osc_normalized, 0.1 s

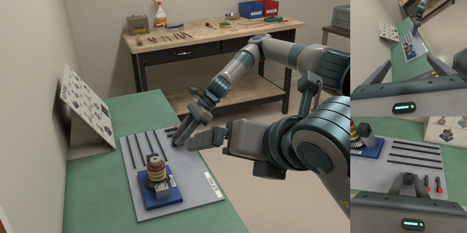R 507 -538 30, 68 -9 -73, -13 -99 -1, 38. L 615 22 348, 2 -82 -57, -88 25 -40, 128. Base. Camera 863 439 685, -30 -83 -47, -92 38 -8

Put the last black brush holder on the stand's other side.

[-0.001, 0.003, -0.002, 0.000, 0.000, 0.000, 0.57, 0.000, 0.000, 0.000, 0.000, 0.000, 0.000, -1.00, 0.000, 0.000, 0.000]
